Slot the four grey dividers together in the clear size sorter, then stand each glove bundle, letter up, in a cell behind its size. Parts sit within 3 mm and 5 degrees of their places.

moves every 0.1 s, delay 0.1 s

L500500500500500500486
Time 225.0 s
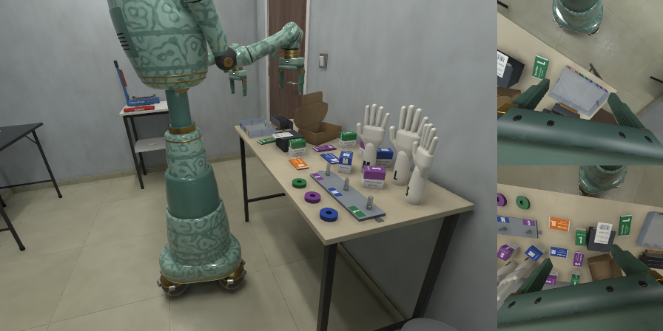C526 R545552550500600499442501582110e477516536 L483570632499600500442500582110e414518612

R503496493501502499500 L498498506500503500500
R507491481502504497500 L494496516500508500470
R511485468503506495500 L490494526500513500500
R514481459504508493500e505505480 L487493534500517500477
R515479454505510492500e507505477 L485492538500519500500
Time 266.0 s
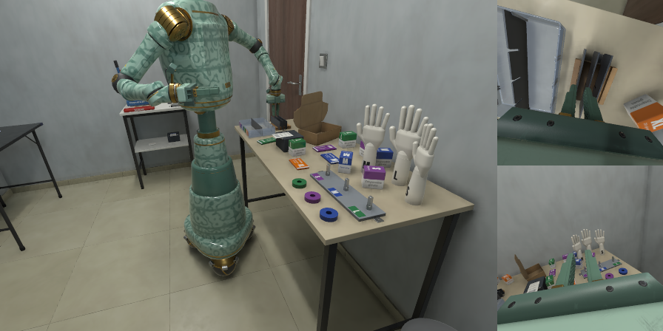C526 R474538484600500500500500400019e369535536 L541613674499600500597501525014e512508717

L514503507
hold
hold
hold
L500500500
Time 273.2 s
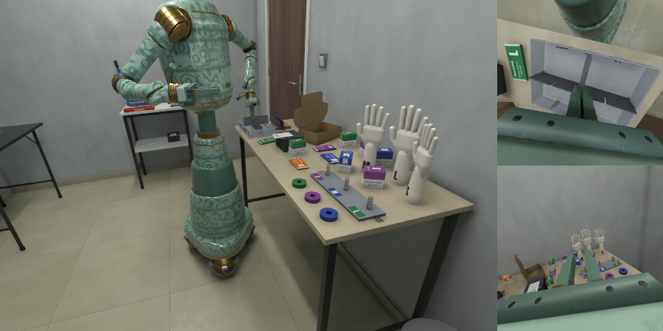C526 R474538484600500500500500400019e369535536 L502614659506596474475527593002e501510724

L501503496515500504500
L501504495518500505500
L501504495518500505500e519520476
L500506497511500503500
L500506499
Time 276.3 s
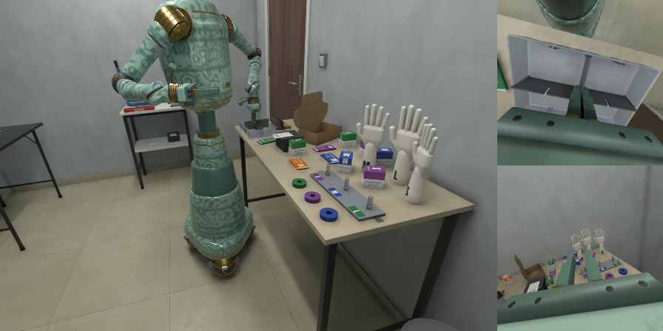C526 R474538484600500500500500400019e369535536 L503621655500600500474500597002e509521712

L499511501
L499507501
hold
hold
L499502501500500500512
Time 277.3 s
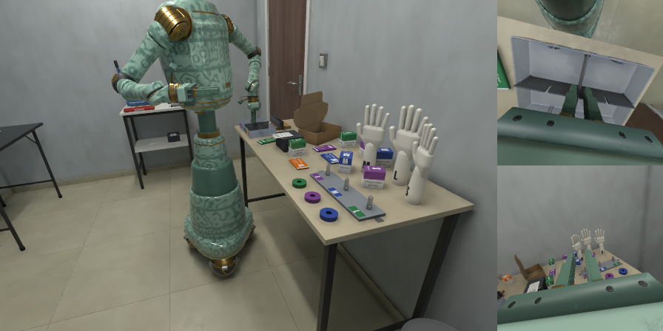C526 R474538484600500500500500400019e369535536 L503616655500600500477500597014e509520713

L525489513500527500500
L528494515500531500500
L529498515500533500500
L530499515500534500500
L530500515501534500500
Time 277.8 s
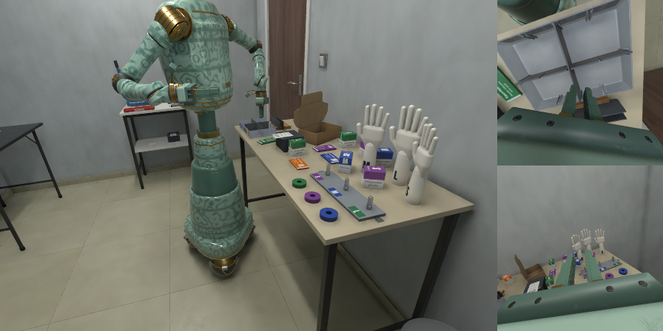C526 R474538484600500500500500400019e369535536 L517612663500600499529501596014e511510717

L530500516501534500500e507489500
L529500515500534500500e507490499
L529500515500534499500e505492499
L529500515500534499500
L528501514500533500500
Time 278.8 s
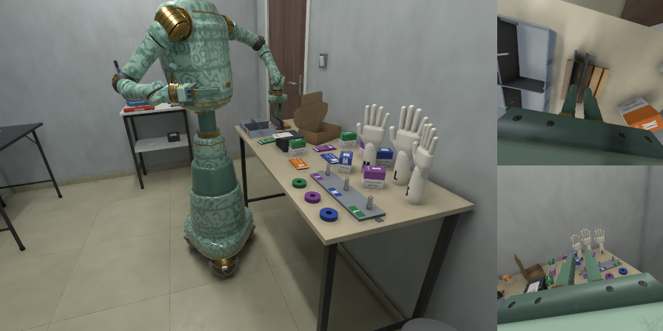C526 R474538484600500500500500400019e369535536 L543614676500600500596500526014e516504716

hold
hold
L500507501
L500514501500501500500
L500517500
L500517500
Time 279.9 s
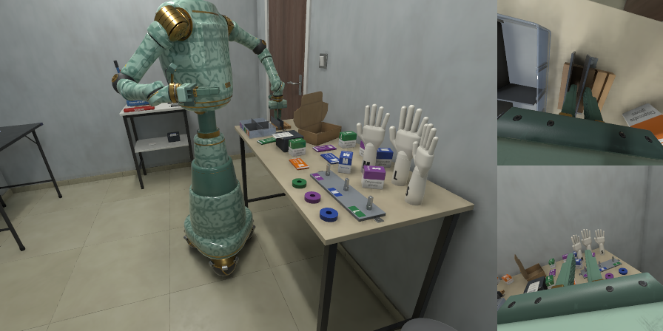C526 R474538484600500500500500400019e369535536 L543623676500600500597500525014e517510712

hold
L500499500500500500486
hold
hold
hold
L500492500
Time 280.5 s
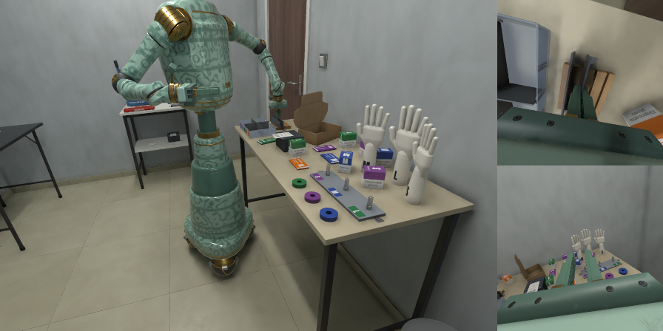C526 R474538484600500500500500400019e369535536 L543623676500600500597500525002e517510712

L500478500
L498466499500499501500
L496460498500496501500
L490459492499488502500
L481461485498478504500
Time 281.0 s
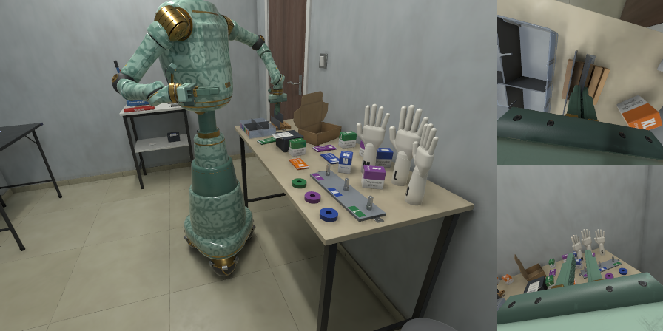C526 R474538484600500500500500400019e369535536 L543612675500600500596500527002e515503717

L474470479498470506500
L471483476497467506500
L471493475496466506500
L471498475495466505500e500501500
L472500475494466504500
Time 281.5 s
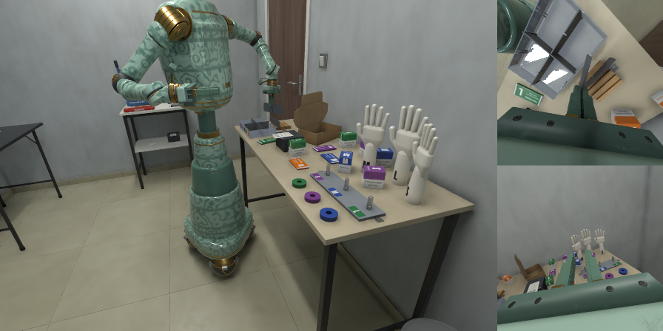C526 R474538484600500500500500400019e369535536 L530597665493600493569510572002e511498721

L473499475494466503500
L472500475494466503500
L473501475493466502500
L474506475493466501500
L475514476493466500500
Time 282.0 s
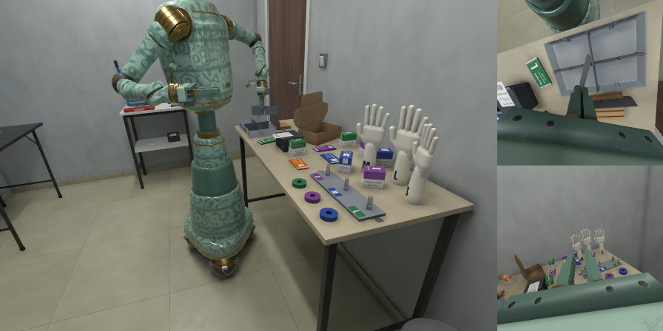C526 R474538484600500500500500400019e369535536 L515597651497598479513521597002e510501721

L480521480495472500500
L489526488497483499500
L496522496499492499500
L499511500
hold
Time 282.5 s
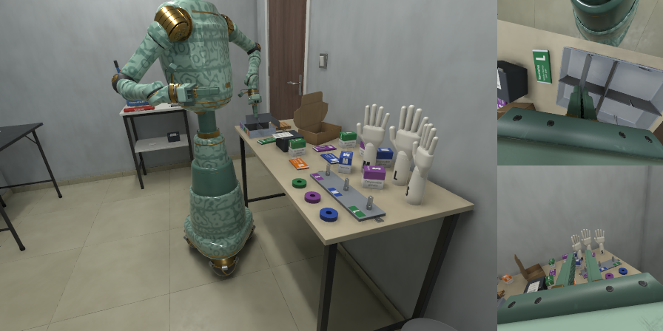C526 R474538484600500500500500400019e369535536 L506608643508596473475528592002e508514717

hold
L500500500
hold
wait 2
L501501500
L501503499499501501500
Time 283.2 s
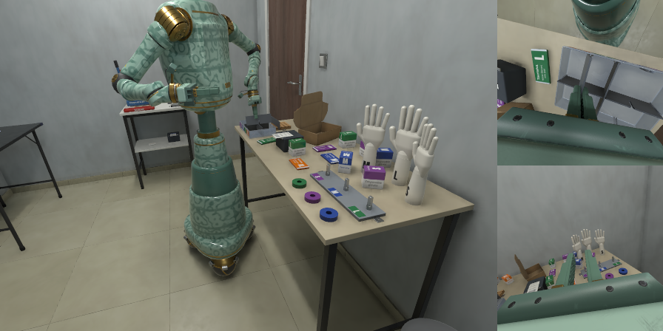C526 R474538484600500500500500400019e369535536 L506609643508596473474528592002e508515717

L501510499
L501517500500500500500
L500515500
L500507500501500500500
L500503499508500502500e511505488
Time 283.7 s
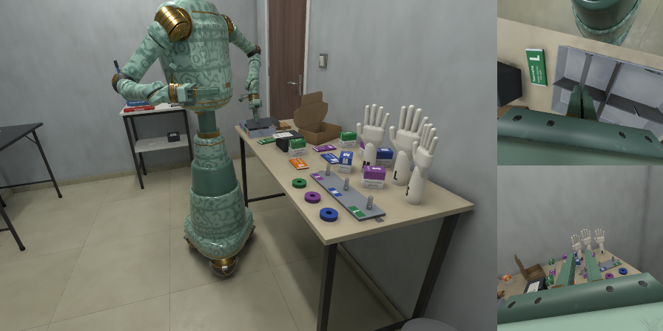C526 R474538484600500500500500400019e369535536 L507614643507596472475529592002e508517715

L500502498515500504500
L501501496519500506500
L501501496518501506500
L500503497511501503500
L500505499504500501500
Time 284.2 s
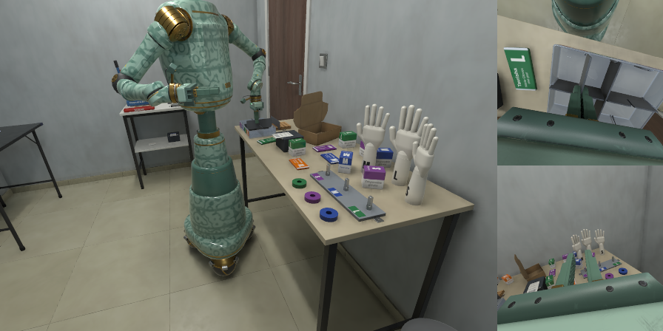C526 R474538484600500500500500400019e369535536 L507615641500600498474502596002e516522705

L499504501
hold
hold
L499509501
L499516501
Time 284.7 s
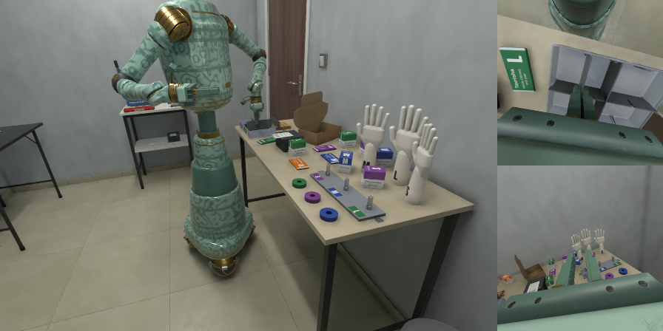C526 R474538484600500500500500400019e369535536 L507616641500600499474501596002e516524703

L500518501
L500518501
L499515501
L499511501
L500507501
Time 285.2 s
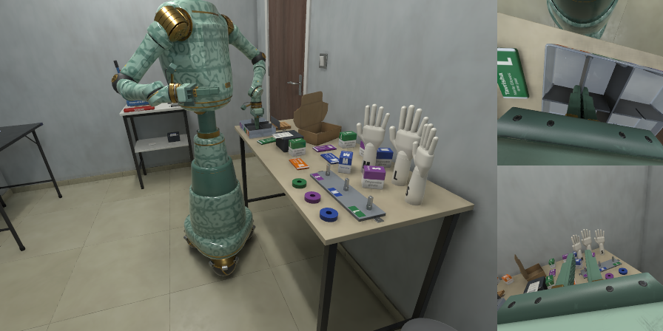C526 R474538484600500500500500400019e369535536 L507624641500600500474500596002e515527700

hold
hold
L500504502500500500512
L500498502
L500485501
L501472501500502500500e506485508
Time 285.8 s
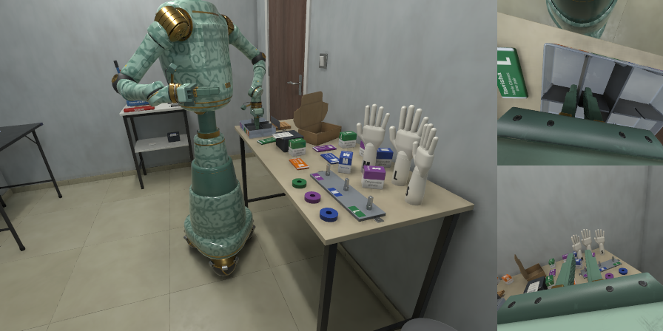C526 R474538484600500500500500400019e369535536 L507623641500600500474500596014e515527700

L506473507500510500500e508479511
L512481515500520500500
L518489521500527500500
L521495524501532500500
L522498525501534500500
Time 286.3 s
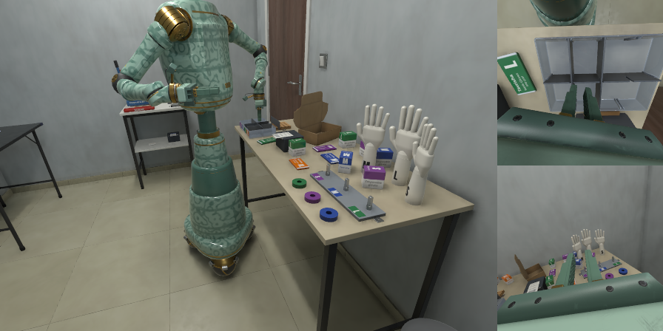C526 R474538484600500500500500400019e369535536 L513613648500600500505500600014e517517707

L522499524500534500500
L522500524500534500500
L522500525500534500500
L523500525500534500500
L522500525500534500500
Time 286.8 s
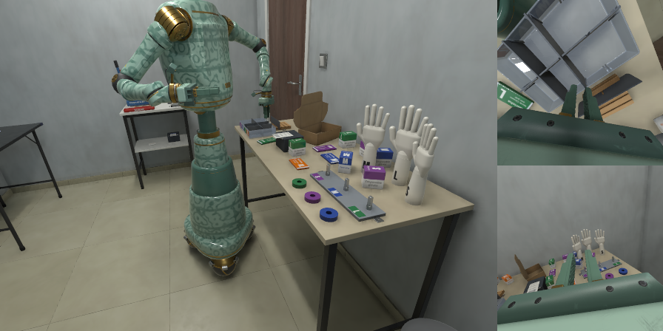C526 R474538484600500500500500400019e369535536 L525612661500600500563500578014e517508713

L521500524500534500500e501488504
L521501524500533499500
L518502520500528499500
L513503515500521500500
L508502508500512500500
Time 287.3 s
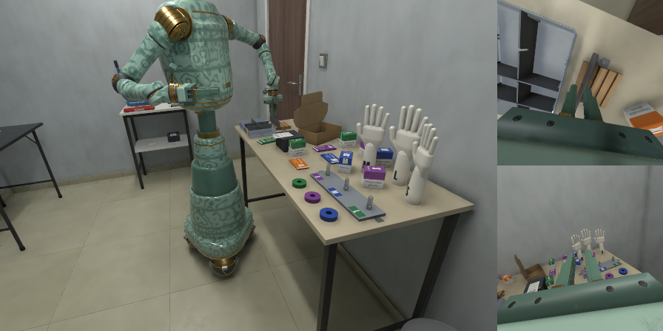C526 R474538484600500500500500400019e369535536 L536613673500600500595500532014e517503716

hold
L500500500
hold
hold
hold
L500507500
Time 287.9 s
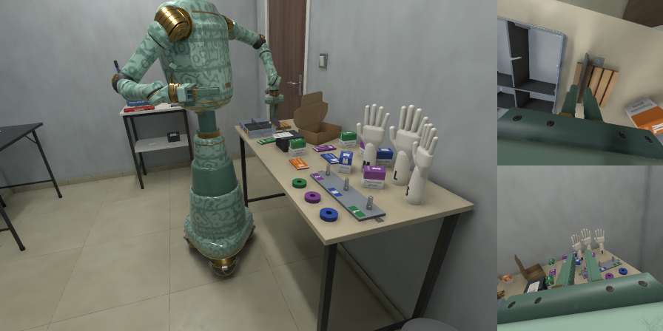C526 R474538484600500500500500400019e369535536 L537614674500600500597500526014e517502716

L500515500
L499518499
L499517500
L500513500
L500508500
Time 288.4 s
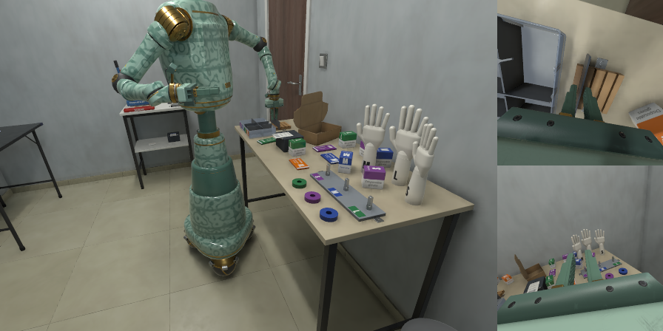C526 R474538484600500500500500400019e369535536 L537621674500600500597500526014e518507712

hold
hold
hold
L500500500500500500486
hold
hold
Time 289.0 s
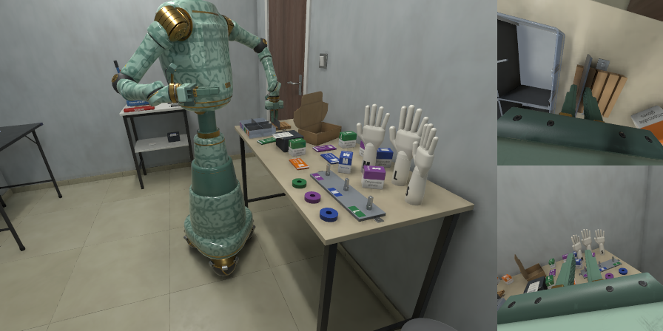C526 R474538484600500500500500400019e369535536 L537623674500600500597500526010e518508711

hold
L500492500
L500478501
L497468500500497500500
L491465500500491502500
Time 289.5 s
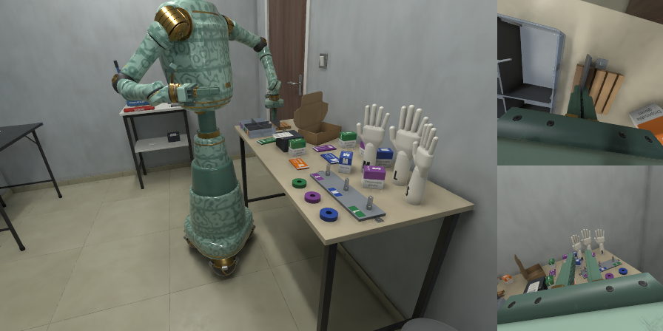C526 R474538484600500500500500400019e369535536 L537619674500600500597500526002e518506713

L485470499499483503500
L478478499498475505500
L473486499497470505500
L472492499496469505500
L472497498496469505500
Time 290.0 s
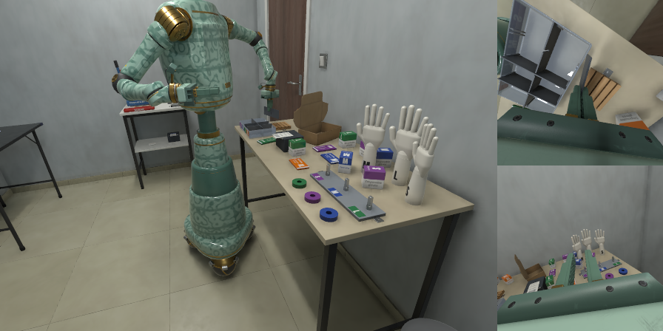C526 R474538484600500500500500400019e369535536 L530605674496600497585505553002e511498722

L473499498496469505500
L473499498495469504500
L473499498495469503500
L474500498494469502500
L475501498494469501500
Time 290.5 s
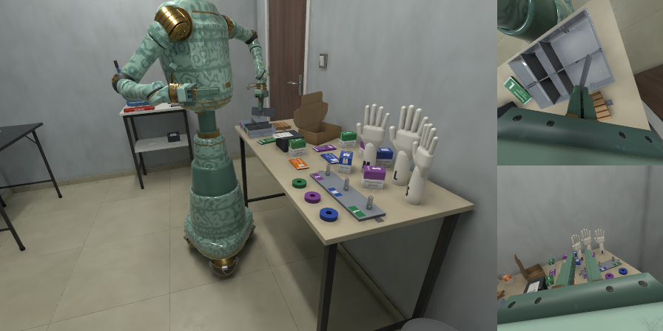C526 R474538484600500500500500400019e369535536 L514604673494599485536517592002e503495727

L475501499494469501500
L476503499494470500500
L480506499495474500500
L485511499496481500500
L492511499498488500500
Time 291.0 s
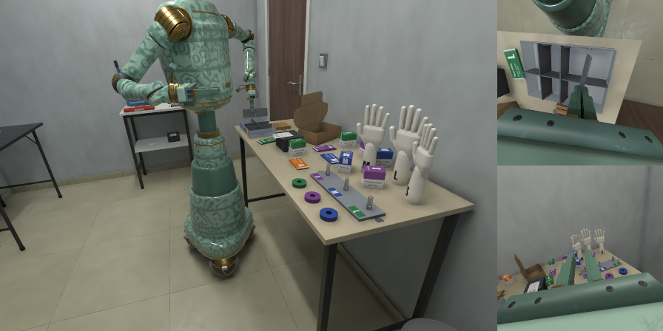C526 R474538484600500500500500400019e369535536 L501606672504596474484527595002e498495730

L497506499
L500502500
hold
hold
hold
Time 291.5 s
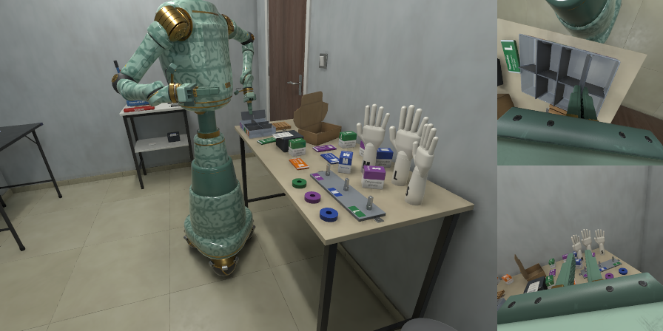C526 R474538484600500500500500400019e369535536 L499609672507596472474528592002e498497730

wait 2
L499510500500500499500
L499519501e506514494
L500516501e507511494
L501508500502500500500
L500504499508500502500
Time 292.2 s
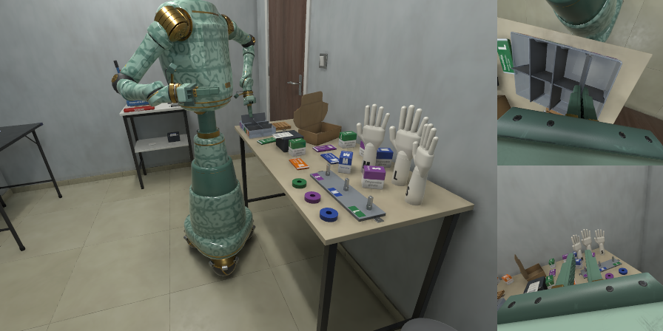C526 R474538484600500500500500400019e369535536 L499614672508596472475529592002e500501728

L500502497515500504500
L500501496519500506500
L500501497518501506500
L500503498511501504500
L500505499
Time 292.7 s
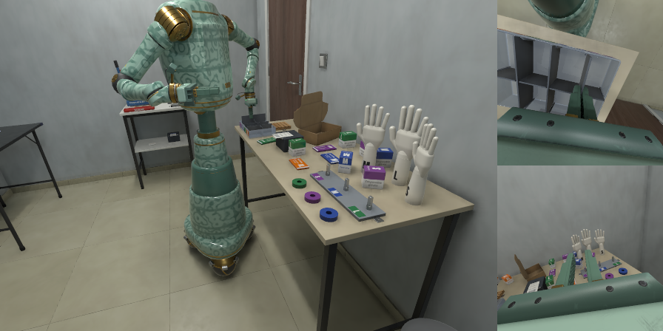C526 R474538484600500500500500400019e369535536 L499615671501600499474501597002e506507722

L499504500
hold
hold
L499508500
L499516500
